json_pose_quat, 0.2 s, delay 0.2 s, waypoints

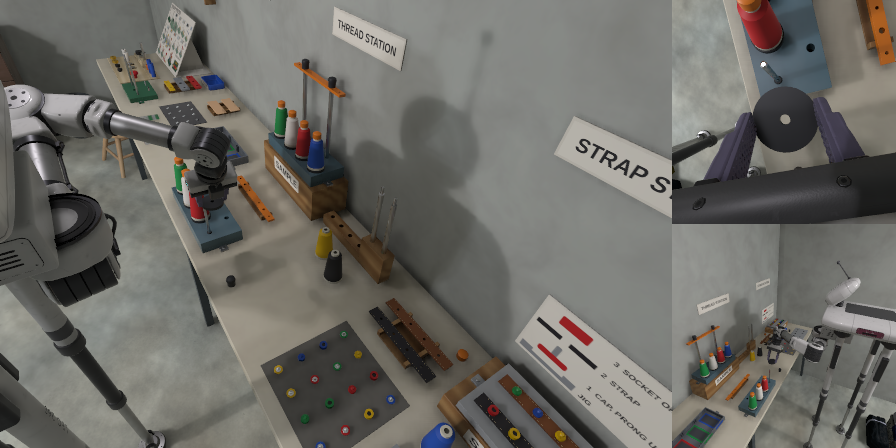R 530 227 205, 2 42 -91, 100 -3 1, 52. Base. Camera 345 -571 830, 45 60 -67, 84 -54 8
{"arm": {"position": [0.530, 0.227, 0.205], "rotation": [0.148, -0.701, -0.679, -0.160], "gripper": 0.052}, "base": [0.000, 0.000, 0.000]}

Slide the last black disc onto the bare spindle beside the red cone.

{"arm": {"position": [0.521, 0.248, 0.202], "rotation": [0.150, -0.692, -0.688, -0.158], "gripper": 0.041}}
